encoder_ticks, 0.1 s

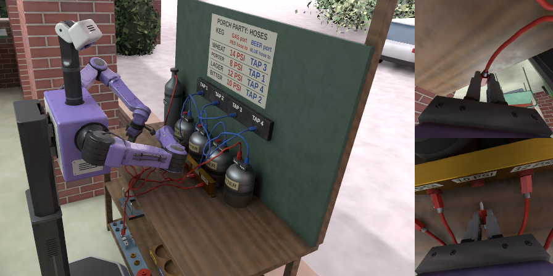R joints 72 10 85 83 30 92 51, 505 46 34, 26 0 -97, 0 -100 0, 16. L joints 116 53 43 125 66 95 -13, 349 266 93, -23 25 -94, -74 -67 0, 18. Torso joints 759. Base. Camera -166 -1292 984, 48 75 -45, 86 -50 8
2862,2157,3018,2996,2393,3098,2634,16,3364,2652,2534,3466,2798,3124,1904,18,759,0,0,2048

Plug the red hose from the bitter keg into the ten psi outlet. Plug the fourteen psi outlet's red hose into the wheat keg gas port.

2865,2123,3041,2895,2454,3097,2558,0,3364,2653,2534,3466,2798,3124,1903,0,759,0,0,2048
